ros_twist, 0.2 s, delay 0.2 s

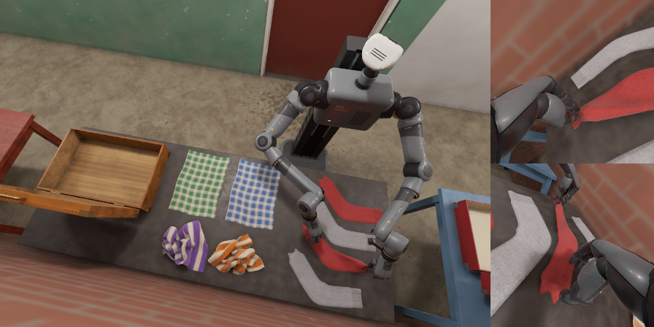R 628 -71 825, 0 1 -100, 82 57 1, 56, tips 16 11 123, 27 83 124, 6 83 125, -16 83 121. L 759 213 823, 0 0 -100, -100 -2 0, 0, tips 16 -39 124, 24 -51 125, 6 -51 125, -13 -48 121. Base. Camera 830 -405 1999, -39 -4 -92, -16 99 3

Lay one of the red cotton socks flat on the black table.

right_twist: {linear: {x: 0.004, y: 0.017, z: -0.047}, angular: {x: 0.05, y: -0.04, z: -0.07}}
right_gripper: {position: 0.056}
right_thumb: {thumb_x: 0.000, thumb_y: 0.000, thumb_z: 0.000}
right_index: {index_x: 0.000, index_y: 0.000, index_z: 0.000}
right_middle: {middle_x: 0.000, middle_y: 0.000, middle_z: 0.000}
right_ring: {ring_x: 0.000, ring_y: 0.000, ring_z: 0.000}
left_twist: {linear: {x: 0.000, y: 0.000, z: 0.000}, angular: {x: 0.00, y: 0.00, z: 0.00}}
left_gripper: {position: 0.000}
left_thumb: {thumb_x: 0.000, thumb_y: 0.000, thumb_z: 0.000}
left_index: {index_x: 0.000, index_y: 0.000, index_z: 0.000}
left_middle: {middle_x: 0.000, middle_y: 0.000, middle_z: 0.000}
left_ring: {ring_x: 0.000, ring_y: 0.000, ring_z: 0.000}
cmd_vel: {linear: {x: 0.000, y: 0.000}, angular: {z: 0.00}}
